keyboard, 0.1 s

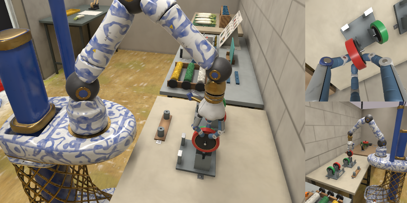R 199 531 622, 2 100 6, 96 -4 26, 25, tips 0 -20 145, 20 14 146, -16 4 143. Base. Camera 1505, 0 54 84, 100 -1 0

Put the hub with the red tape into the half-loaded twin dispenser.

> d1 f8 q1 x15
